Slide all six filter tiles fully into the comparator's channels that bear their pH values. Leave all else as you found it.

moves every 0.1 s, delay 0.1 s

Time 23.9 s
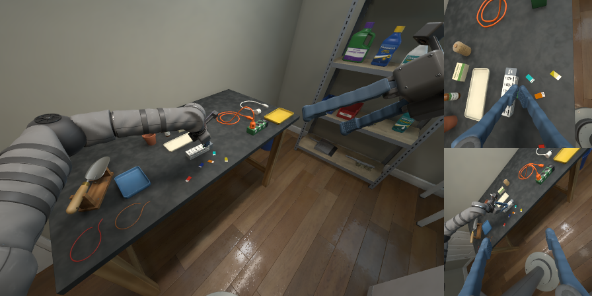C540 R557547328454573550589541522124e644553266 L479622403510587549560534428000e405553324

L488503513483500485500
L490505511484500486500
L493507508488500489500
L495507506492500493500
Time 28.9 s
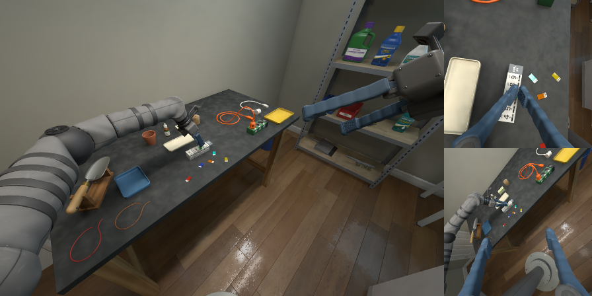C540 R557547328454573550589541522124e644553266 L473628409532591525567497425000e405561324

L500503500
L500503500
hold
L500502500
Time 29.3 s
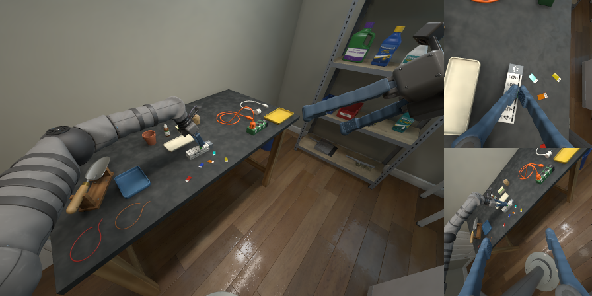C540 R557547328454573550589541522124e644553266 L473629409532591525566497425000e406561324

hold
hold
L500503500
L500506500
L500508500
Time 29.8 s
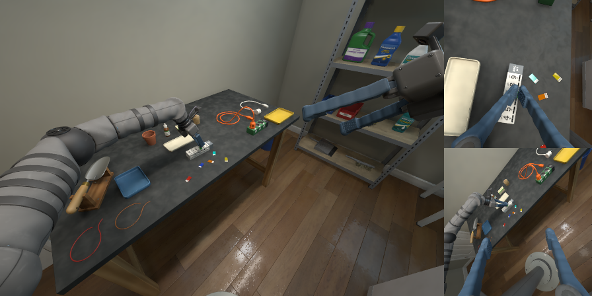C540 R557547328454573550589541522124e644553266 L473630409532591525566497425000e406561324

L500508500
L500506500
L500504500
L500503500
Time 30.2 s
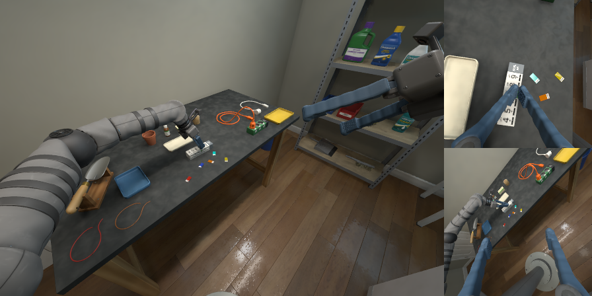C540 R557547328454573550589541522124e644553266 L473632409532591525566497425000e406563324

L500502500500500501510
L500501500500500501503
L500499500
L500494500
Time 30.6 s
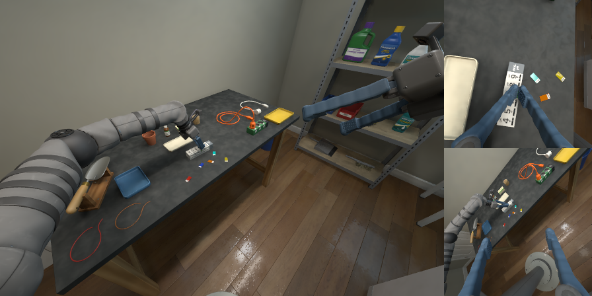C540 R557547328454573550589541522124e644553266 L473633409531592525566498425000e406563324

L500489500
L500486500
L500487500501503500500
L500492500507521505500
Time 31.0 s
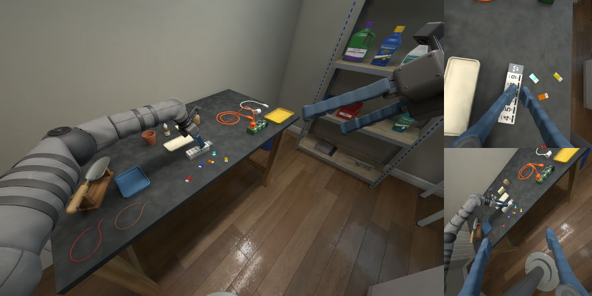C540 R557547328454573550589541522124e644553266 L473629409531592525566498425008e406562324

L500497500514541511500
L500500500519554515500e500506500
L500500500520558516500e500506499
L500499500521560516500e500506499
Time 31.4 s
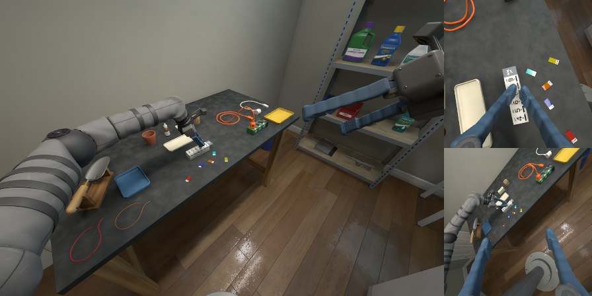C540 R557547328454573550589541522124e644553266 L473628409532591525522519404008e406563324

L500500500521560516500
L500501500521560516500
L500500500521560517500
L500500500521560517500
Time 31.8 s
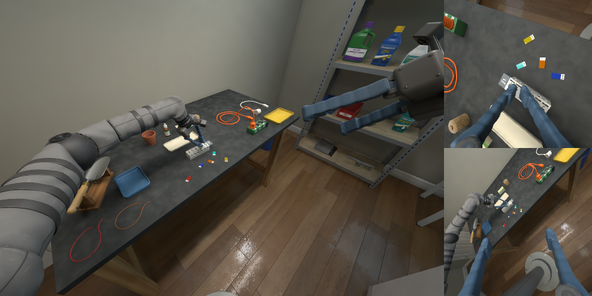C540 R557547328454573550589541522124e644553266 L473628409532591525448539424008e406566323

L500500499519557516500e501505500
L499497492512543513500
L499494482504528510500
L497494470498518510500
